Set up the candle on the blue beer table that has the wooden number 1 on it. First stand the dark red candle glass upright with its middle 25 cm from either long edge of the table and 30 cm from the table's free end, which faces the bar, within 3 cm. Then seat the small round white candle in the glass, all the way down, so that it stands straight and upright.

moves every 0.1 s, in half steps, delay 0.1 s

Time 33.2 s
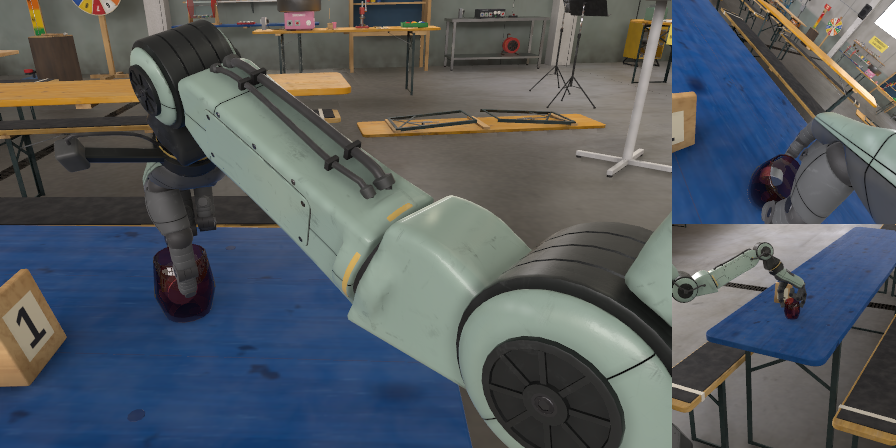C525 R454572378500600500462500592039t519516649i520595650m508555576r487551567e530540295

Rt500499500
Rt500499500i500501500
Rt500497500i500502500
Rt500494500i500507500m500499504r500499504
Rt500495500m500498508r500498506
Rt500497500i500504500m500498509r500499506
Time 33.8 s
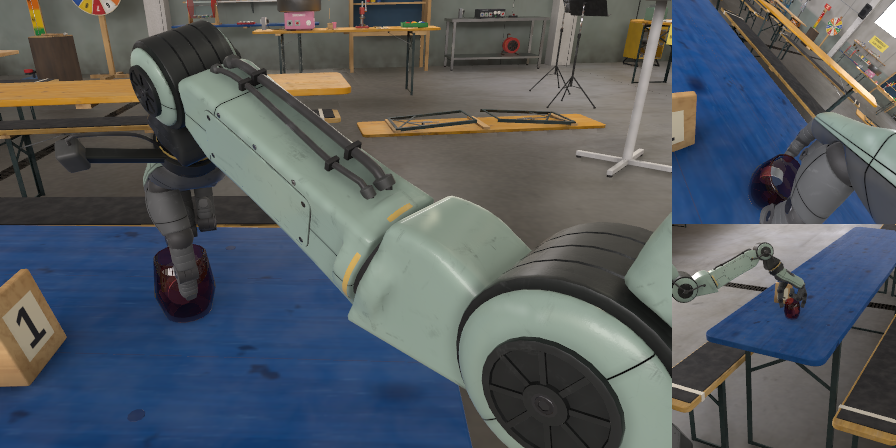C525 R454572378500600500462500592048t519511649i519601650m508554578r487551569e530540295

R500498500m500499508r500499507
R500486500t500496500i500504500m500500506r500499506
R500474500t500493500i500507500r500499505
R500468500t500490500i500510500
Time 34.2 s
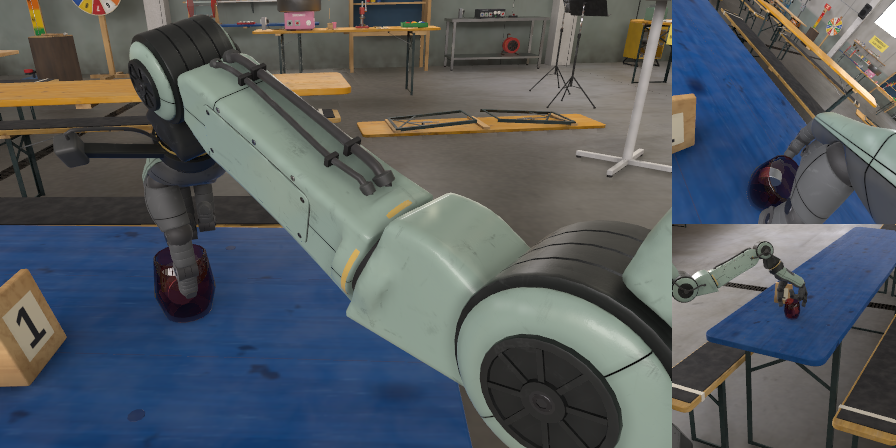C525 R454570378500600500462500592052t520507649i519605650m508552588r487549577e529539295

R500466500t500489500i500510500r500500502
R500466500t500489500i500511500r500500501
R500468500t500490499i500510499m500500501
R500470500t500492498i500508498
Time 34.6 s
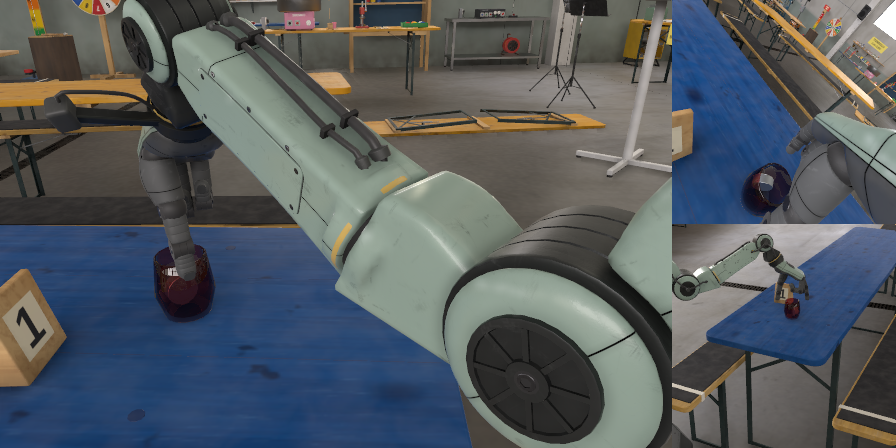C525 R454563378500600500462500592074t519493649i519620650m508552589r487549580e528538296

R500472500
R500482500
Rt500499500
hold
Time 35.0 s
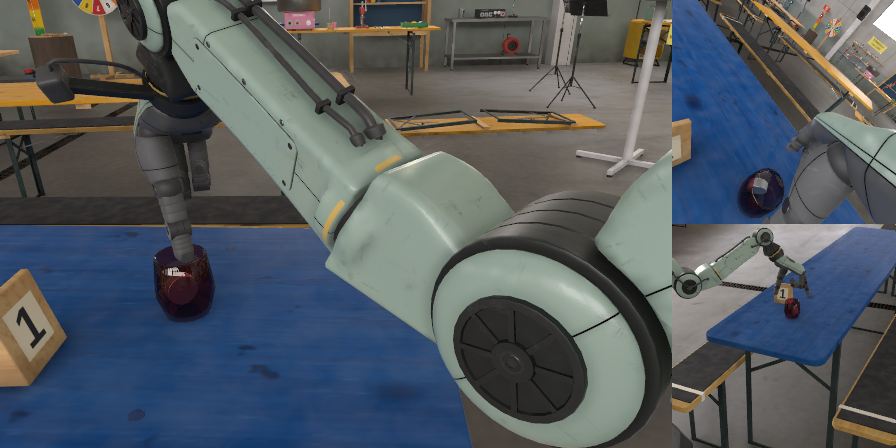C525 R454558378500600500462500592081t519487647i519622649m508552590r487549580e527536298

hold
hold
R505496481495500491500
R509494463487500482500
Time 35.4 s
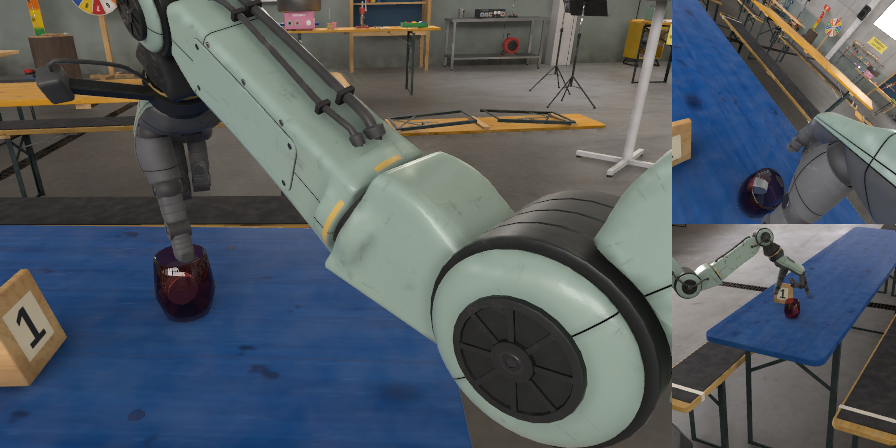C525 R454558377501600499462501592081t519487647i519622649m508552590r487549580e527536298

R510492453483498475500
R512498452481498471500
R510520465486498480500
R506544478
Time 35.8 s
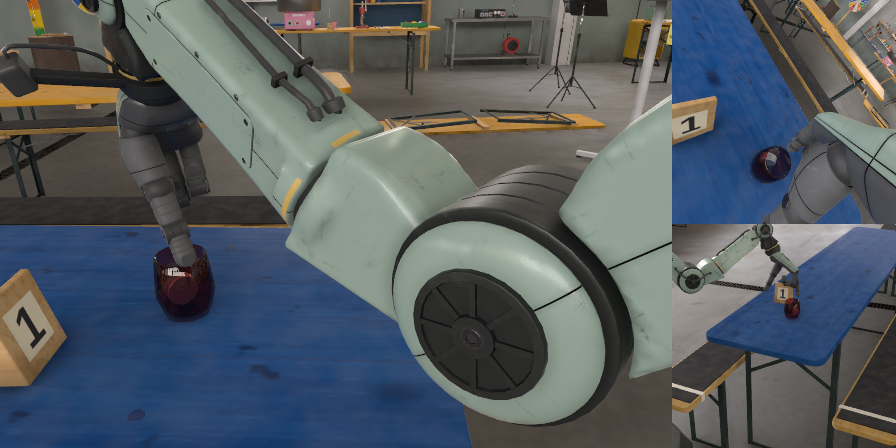C525 R457558367518598488463518591081t519487647i519622649m508552590r487549580e522533298

R504552491498500497500
R501546497
R500532500
R500520500
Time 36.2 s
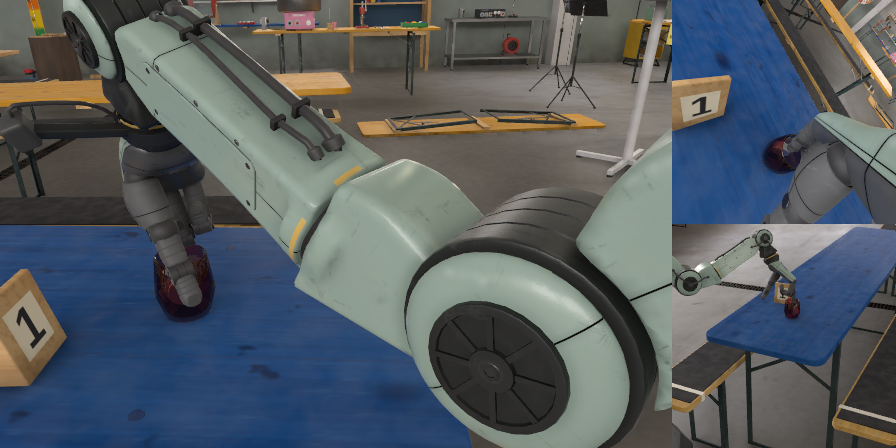C525 R458568365521597486463521590081t519487647i519622649m508552590r487549580e523535296

R504510495
R507504492
R507504492i501504499
R507502492
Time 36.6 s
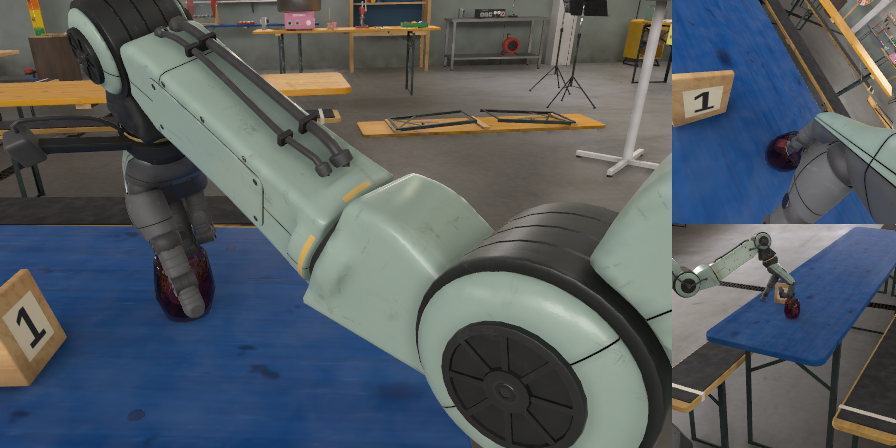C525 R459570364520597487463520591082t519487647i519623649m508552590r487549580e524537294

R507502489
R507504489
R508504491
R507502492
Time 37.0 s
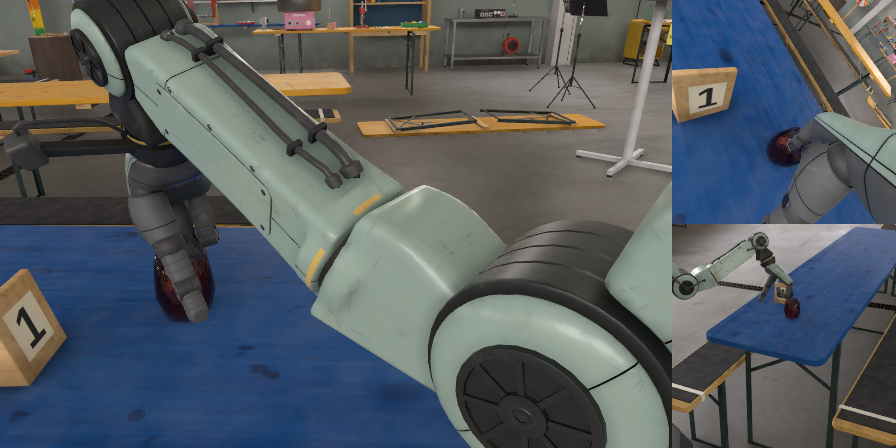C525 R460570362520597488463519591084t519487647i520627648m508552590r487549580e525538293

R501490497i500498501
R496476505
R495456507
R499444503
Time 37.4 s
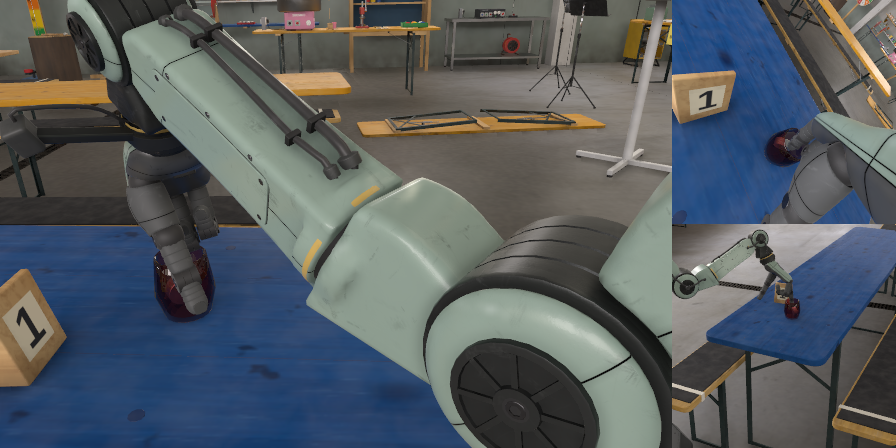C525 R460566362521597487463520591083t519487647i520625648m508552590r487549580e525538293

R500448500
R500464500
R500482500
hold
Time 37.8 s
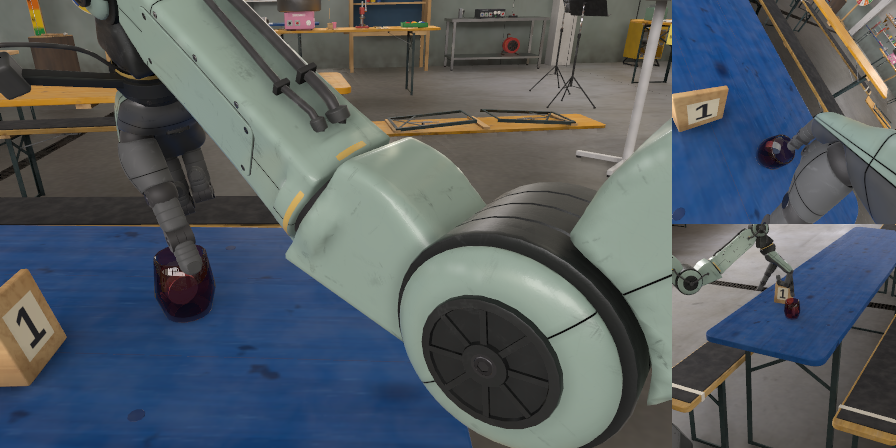C525 R460556362520597487463520591083t519487647i520625648m508552590r487549580e522535296

hold
R500500500
R498502501
R494514506
R493528511
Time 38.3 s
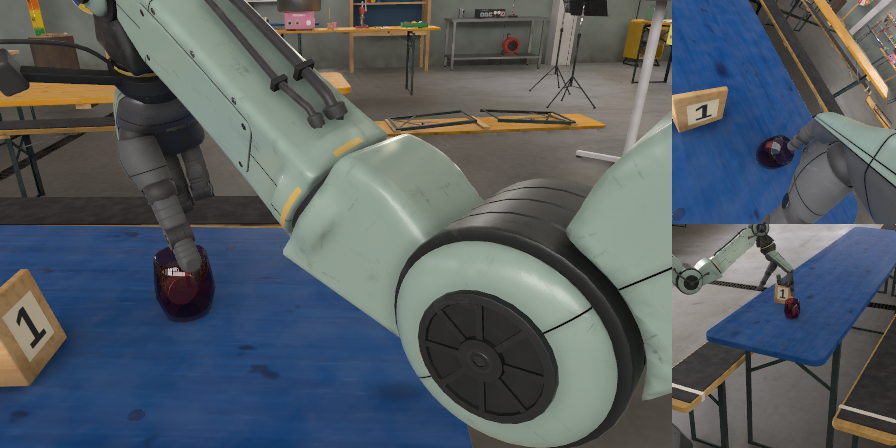C525 R460557363521597487463520591083t519487647i520625648m508552590r487549580e522534296

R493542511
R495552507
R499544503
R500528500
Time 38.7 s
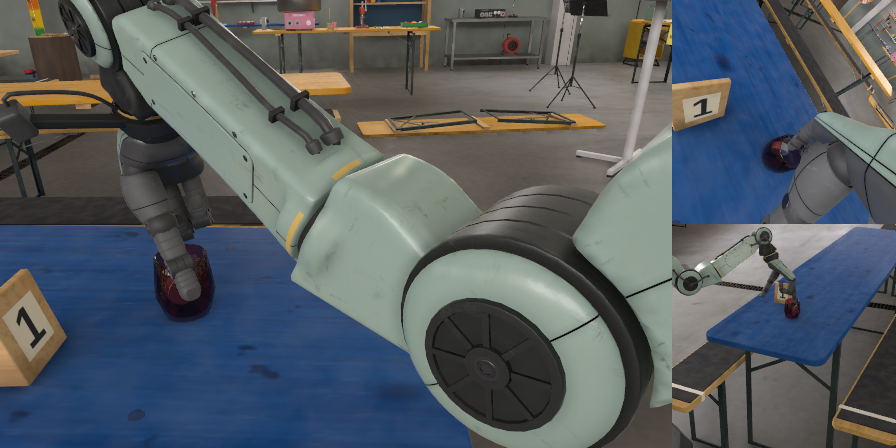C525 R458567365521597486463521590083t519487647i520625648m508552590r487549580e523535296

R500518500
R500514500
R500508500
R502506499
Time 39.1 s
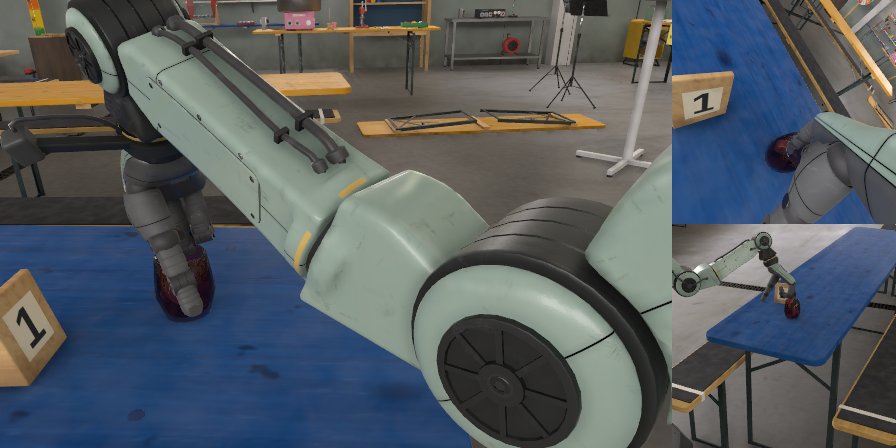C525 R458570365520597487463520591083t519487647i519626648m508552590r487549580e524536295

R504506495
R508506491
R511504487
R511504487i500497501
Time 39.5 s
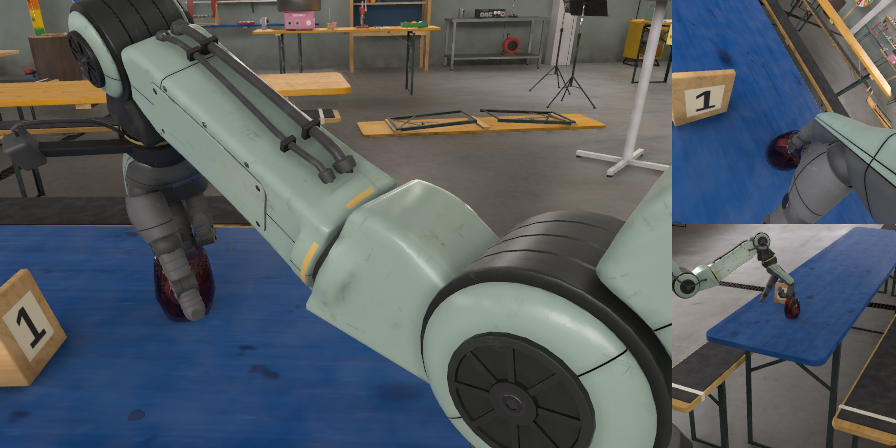C525 R459570364520597488462519591084t519487647i519628647m508552590r487549580e525537294

R509504488i500496502
R509504488i501495502
R509504488
R509504488
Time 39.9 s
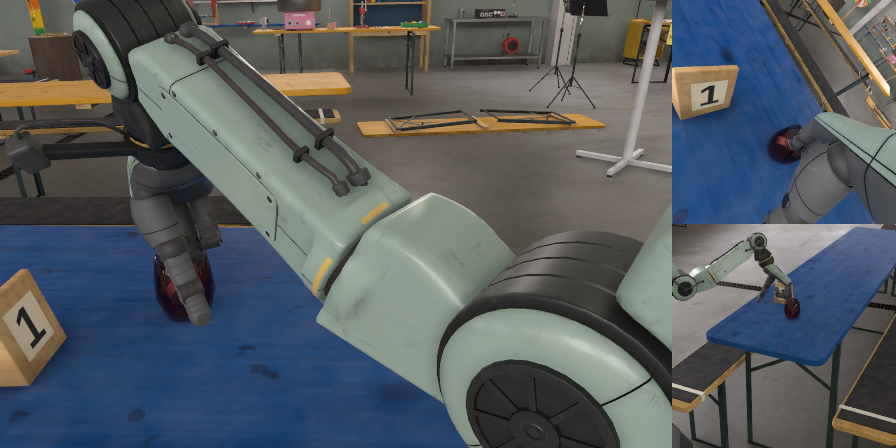C525 R461570361520597488463519591082t519487647i519624649m508552590r487549580e526539292

hold
hold
Ri501501500
hold
hold
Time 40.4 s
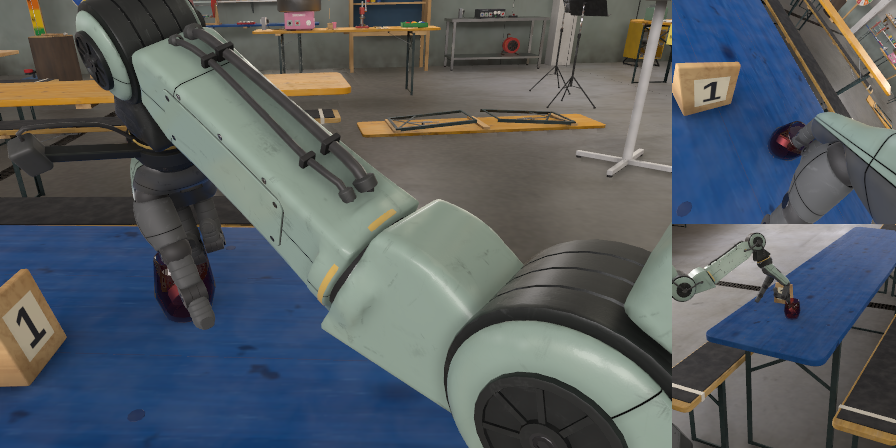C525 R462570360520597487463520591082t519487647i520623649m508552590r487549580e527540291

R502498496i501502500
R502494496
R501488497
R500480500i499501500
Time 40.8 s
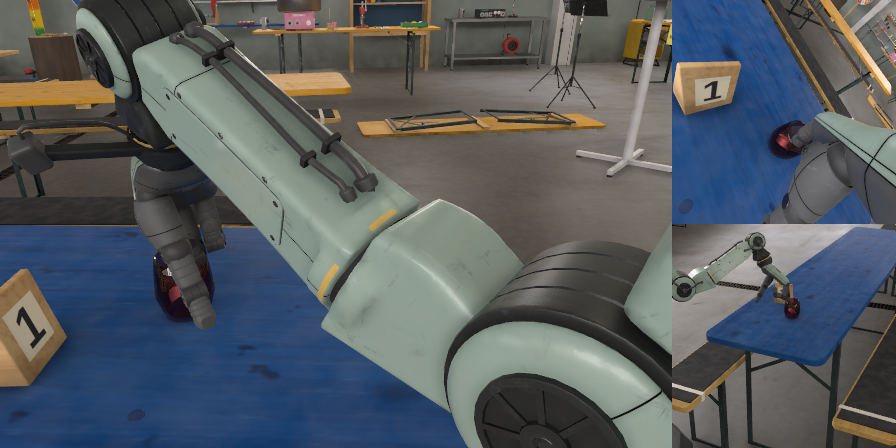C525 R462570360521597487463520591082t519487647i521624649m508552590r487549580e527540291

R499460503
R498436504
R503420494
R514418480
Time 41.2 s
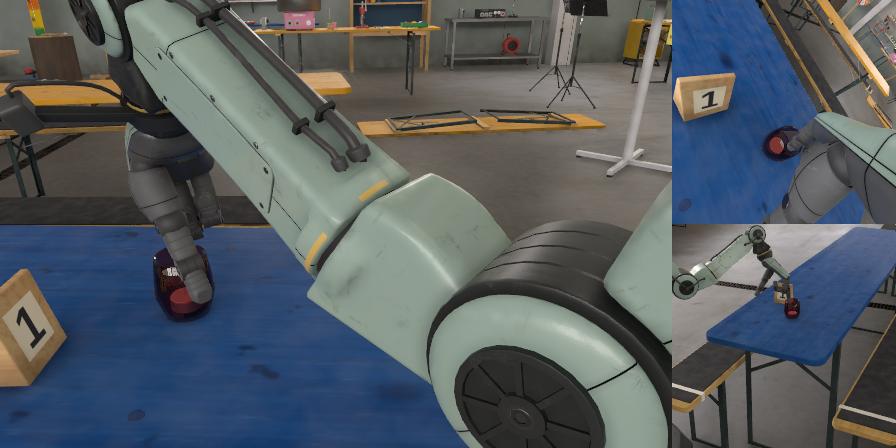C525 R462561360520597487463520591082t519487647i520624649m508552590r487549580e525538293

R518434476
R518454478
R511478487
hold
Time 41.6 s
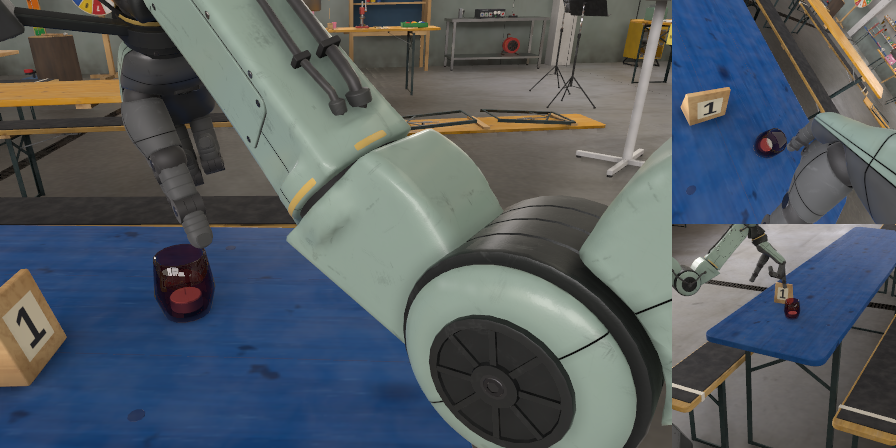C525 R465546355520597487463520591082t519487647i520623649m508552590r487549580e523536294

hold
hold
hold
hold
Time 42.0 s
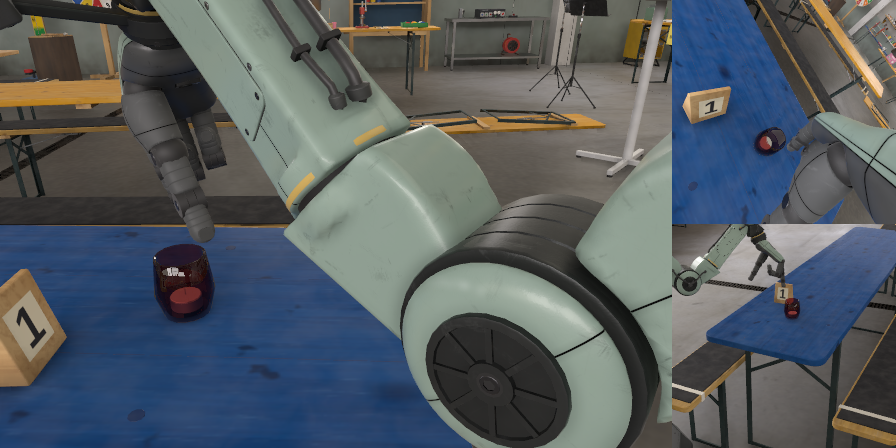C525 R466546355521597487463520591082t519487647i520623649m508552590r487549580e522535294

hold
hold
hold
hold
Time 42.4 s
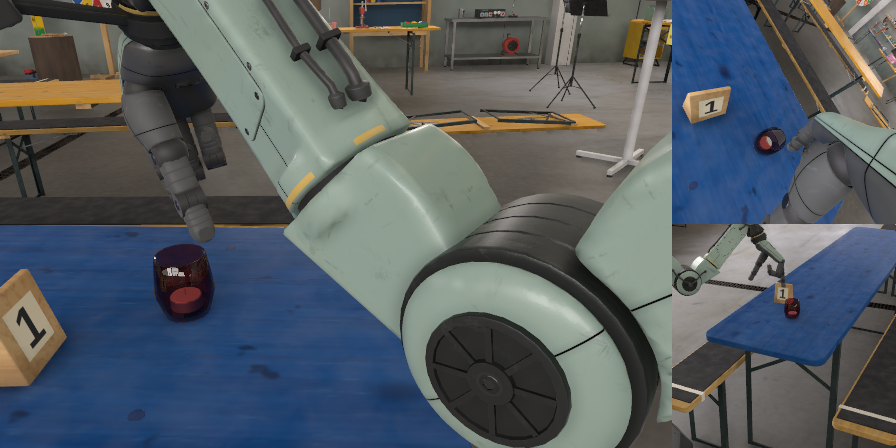C525 R466546355521597486463521591082t519487647i520623649m508552590r487549580e522535294

hold
hold
hold
hold
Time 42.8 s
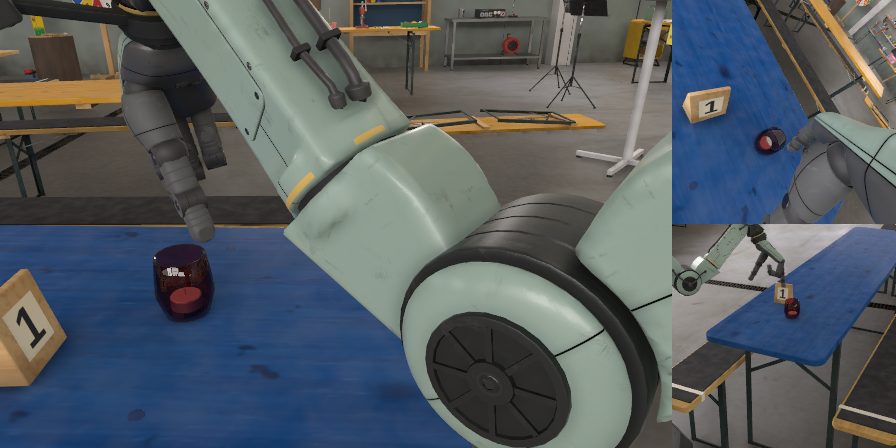C525 R466546355521597487463521591082t519487647i520623649m508552590r487549580e522535294

done
